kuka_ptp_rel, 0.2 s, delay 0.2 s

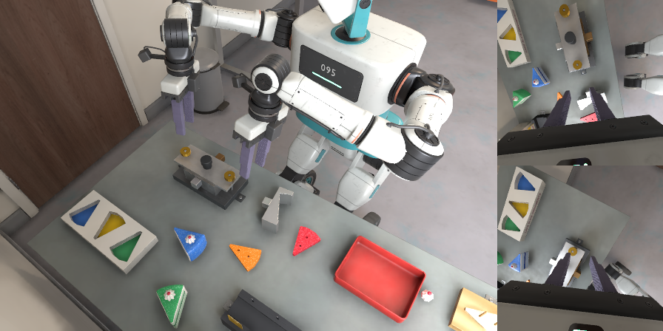R joints 109 41 -84 93 -81 103 114, 497 -205 162, 14 0 -99, -87 -49 -13, 48. L joints 107 19 -78 89 -83 101 -14, 478 41 169, 18 -6 -98, -98 -9 -17, 48. Torso joints 212. Camera 833 434 832, -41 -47 -78, -72 70 -5

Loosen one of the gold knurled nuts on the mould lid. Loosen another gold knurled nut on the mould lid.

R: PTP_REL {A1 -1.09, A2 -3.22, A3 -1.54, A4 -5.58, A5 0.72, A6 0.17, A7 10.42}
L: PTP_REL {A1 0.41, A2 -6.07, A3 -2.61, A4 -9.39, A5 2.22, A6 0.43, A7 -23.59}
SET_torso({t1 -1.1})
